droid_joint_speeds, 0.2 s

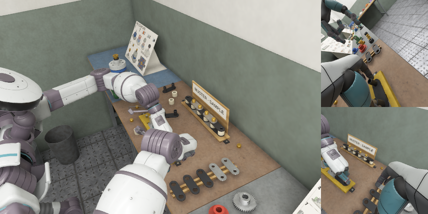R joints 148 83 -93 120 -82 65 -150, 635 -334 1024, -6 25 -97, 97 26 0, 54, tips 22 7 153, 21 108 155, 9 54 93. L joints 119 28 -77 108 84 -62 -17, 684 -129 896, 22 -2 -97, 2 100 -1, 54, tips 22 -7 153, 21 -107 155, 9 -55 79. Torso joints 274. Base. Camera 391 -887 1693, 28 77 -58, 91 -41 -10

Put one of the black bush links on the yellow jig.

[0.00, 0.00, 0.00, 0.00, 0.00, 0.00, 0.00, 0.55, 0.000, 0.000, 0.000, 0.000, 0.000, 0.000, 0.000, 0.000, 0.000, 0.00, 0.00, 0.00, 0.00, 0.00, 0.00, 0.00, 0.49, 0.000, 0.025, 0.000, 0.000, -0.028, 0.000, 0.000, 0.003, 0.021, 0.000, 0.000, 0.000, 0.00]
